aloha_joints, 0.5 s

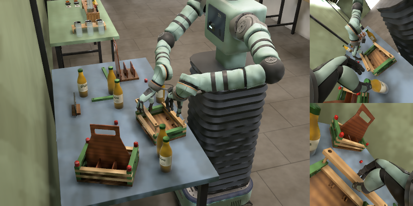R joints 58 -3 -68 64 41 -85 96, 466 141 121, 0 0 -100, 99 16 0, 15, tips 14 24 105, 19 51 107, 3 52 105. L joints 31 83 -40 100 137 -69 -45, 402 349 243, 0 0 -100, -27 96 0, 34, tips 13 -16 105, 18 -62 106, 4 -63 106. Torso joints 377. Base. Camera 802 1418 1019, -24 -81 -54, -96 29 -1
[0.539, 1.456, -0.692, 1.751, 2.385, -1.207, -0.780, 0.42, 0.013, -0.016, 0.105, 0.018, -0.062, 0.106, 0.004, -0.063, 0.106, 1.014, -0.047, -1.180, 1.126, 0.716, -1.485, 1.671, 0.18, 0.014, 0.024, 0.105, 0.019, 0.051, 0.107, 0.003, 0.052, 0.105, 0.377, 0.000, 0.000, 0.000]

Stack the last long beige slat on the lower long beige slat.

[0.540, 1.457, -0.692, 1.751, 2.385, -1.208, -0.780, 0.43, 0.012, -0.016, 0.105, 0.018, -0.062, 0.106, 0.004, -0.063, 0.106, 0.987, -0.019, -1.194, 1.160, 0.663, -1.426, 1.692, 0.00, 0.015, 0.042, 0.099, 0.018, 0.040, 0.103, 0.003, 0.046, 0.103, 0.377, 0.000, 0.000, 0.000]
